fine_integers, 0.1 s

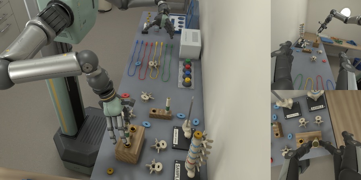R 477 -480 1022, 41 -2 -91, -3 -100 1, 12, tips 0 -16 144, 23 78 145, 0 14 146, -23 78 145. L 473 165 1084, 9 -99 -7, -99 -10 12, 126, tips 0 76 145, 23 -74 147, 0 -74 147, -23 -74 147. Camera 683 -1062 1781, -20 70 -68, 96 27 0
47744,-47967,102196,30566,-450,6523,1236,0,-1621,14421,2303,7802,14518,0,1385,14608,-2303,7813,14524,47328,16468,108404,13835,-11162,11510,12610,0,7576,14485,2303,-7410,14652,0,-7410,14652,-2303,-7410,14652

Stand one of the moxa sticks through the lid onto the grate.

47766,-48052,101690,30536,-479,6505,60,0,-566,13992,2303,7835,14482,0,-348,13834,-2303,7776,14541,47350,16473,108394,13828,-11165,11518,12610,0,7576,14485,2303,-7410,14652,0,-7410,14652,-2303,-7410,14652
